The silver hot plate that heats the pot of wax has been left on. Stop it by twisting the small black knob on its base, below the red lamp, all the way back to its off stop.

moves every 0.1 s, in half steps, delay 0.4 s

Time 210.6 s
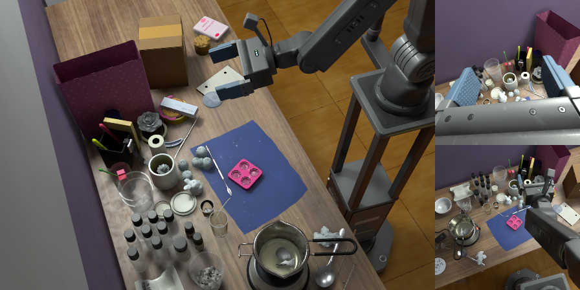C557 R486694420404522485485501599094

hold
R500504490502498496500
R503508476506494488500
R505514464512490480500
R505518456515486476500
R505522452515482472500
R505524454515480472500
R505524454513478474500
R507528454511476474491
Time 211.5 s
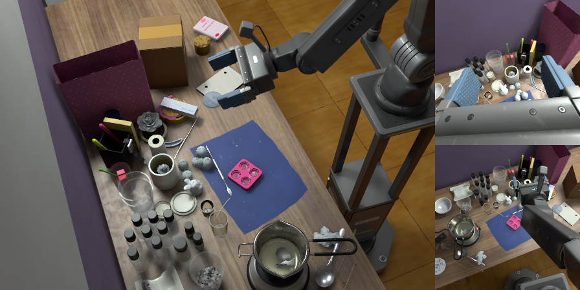C557 R487697414407533482480496598094

R507532464509476476500
R507526468504478482500
R505522468502478486490
R507528466500474486500
R507536466498470486489
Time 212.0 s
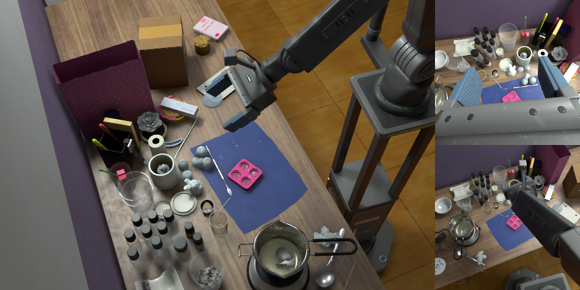C557 R488704402423557470459492591085

R507540466498468486500
R509544466496466488490
R511546468494464490500
R511548470492464492490
R511550470490466494500
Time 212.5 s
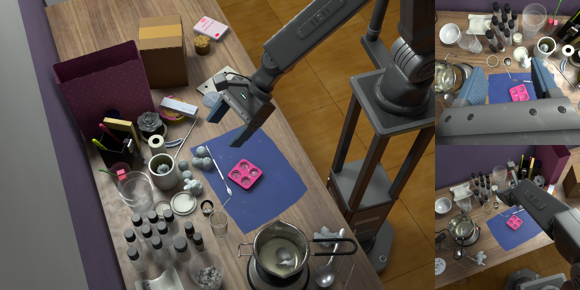C557 R490712393441567455438498579066

R511554472490466494489
R513554474488466496500
R517556474486466496489
R519556474484466498500
R519558474484468500500
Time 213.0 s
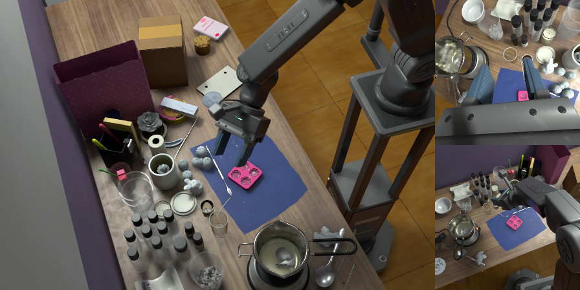C557 R493725384465567435417509555043

R519558476484468500500
R521558476484468500500
R523558479482468502500
R525558477482468502500
R525558477482468502500
